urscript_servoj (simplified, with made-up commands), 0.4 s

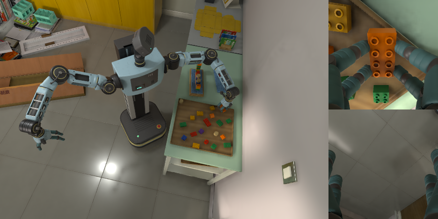R joints 32 131 -58 84 -54 79 50, 216 -671 228, 0 0 -100, 0 100 0, 112, tips 19 -66 131, 19 66 131, -19 66 131, -19 -66 131. L joints 90 80 -104 83 -88 75 90, 443 518 49, 1 0 -100, 4 100 0, 25, tips 19 19 130, 19 -22 131, -19 -21 131, -19 20 130. Torso joints 642. Base. Camera 844 -306 1358, -40 27 -88, 47 88 5
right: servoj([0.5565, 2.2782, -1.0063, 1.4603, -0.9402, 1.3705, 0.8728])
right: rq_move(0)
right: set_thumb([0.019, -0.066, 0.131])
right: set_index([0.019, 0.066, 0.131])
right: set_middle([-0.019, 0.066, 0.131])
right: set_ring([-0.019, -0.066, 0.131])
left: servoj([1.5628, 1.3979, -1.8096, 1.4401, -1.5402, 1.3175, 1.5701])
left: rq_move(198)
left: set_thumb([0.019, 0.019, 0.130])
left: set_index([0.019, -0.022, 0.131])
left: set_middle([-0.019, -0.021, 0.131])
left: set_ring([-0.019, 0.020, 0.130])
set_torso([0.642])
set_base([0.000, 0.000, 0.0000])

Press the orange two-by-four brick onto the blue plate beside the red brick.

right: servoj([0.5552, 2.2770, -1.0049, 1.4592, -0.9405, 1.3708, 0.8736])
left: servoj([1.5615, 1.6994, -1.7701, 1.5624, -1.5662, 1.3521, 1.2415])
left: rq_move(232)
left: set_thumb([0.019, -0.003, 0.120])
left: set_index([0.019, 0.012, 0.113])
left: set_middle([-0.019, 0.012, 0.113])
left: set_ring([-0.019, -0.012, 0.113])
set_base([0.000, 0.000, 0.0001])
